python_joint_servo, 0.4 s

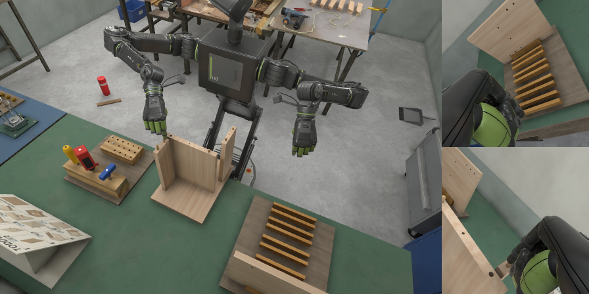R joints 110 44 -100 113 64 -43 57, 520 -46 1112, 26 26 -93, 80 49 36, 0, tips 21 44 81, 17 50 125, 6 44 74, -10 40 67, -22 39 60. L joints 109 92 -82 131 74 -92 49, 358 401 1091, -2 10 -100, -96 -26 0, 0, tips 21 -44 81, 18 -47 124, 6 -43 74, -9 -40 66, -22 -39 60. Torso joints 417. Base. Camera 990 356 1778, -60 -23 -77, -42 91 6
right.servo_j([1.926, 0.763, -1.738, 1.974, 1.114, -0.749, 0.988])
right.gripper.move(0.000)
right.move_thumb(0.021, 0.044, 0.081)
right.move_index(0.017, 0.050, 0.125)
right.move_middle(0.006, 0.044, 0.074)
right.move_ring(-0.010, 0.040, 0.067)
right.move_little(-0.022, 0.039, 0.060)
left.servo_j([1.896, 1.612, -1.435, 2.290, 1.295, -1.600, 0.849])
left.gripper.move(0.000)
left.move_thumb(0.021, -0.044, 0.081)
left.move_index(0.018, -0.047, 0.124)
left.move_middle(0.006, -0.043, 0.074)
left.move_ring(-0.009, -0.040, 0.066)
left.move_little(-0.022, -0.039, 0.060)
torso.move(0.417)
base.move(0.000, 0.000, 0.000)

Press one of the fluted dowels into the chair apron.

right.servo_j([1.987, 0.746, -1.701, 1.924, 1.270, -0.802, 0.892])
right.move_thumb(0.021, 0.045, 0.081)
right.move_index(0.017, 0.047, 0.124)
right.move_ring(-0.010, 0.040, 0.066)
right.move_little(-0.022, 0.038, 0.060)
left.servo_j([1.899, 1.615, -1.433, 2.293, 1.298, -1.603, 0.849])
left.move_index(0.018, -0.048, 0.125)
left.move_middle(0.007, -0.044, 0.074)
